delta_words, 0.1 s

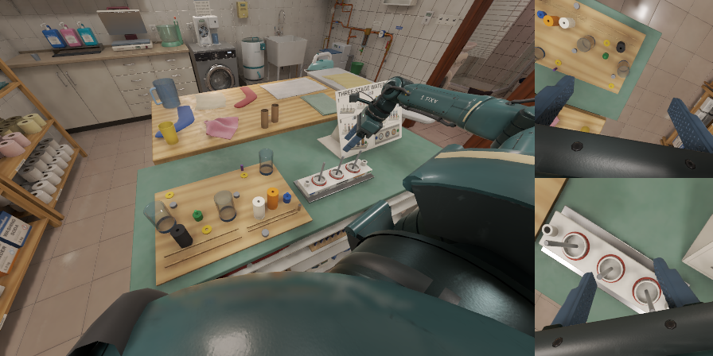R 297 389 562, -33 93 13, 35 0 93, 67. L -242 -9 222, 0 100 0, -82 0 -57, 110. Base. Head -34 46. Camera 561, 0 72 70, 100 0 0

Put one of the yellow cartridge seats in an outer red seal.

R left 13 down 1 tipright 1 close 21 L right 0 B500500500 E501499
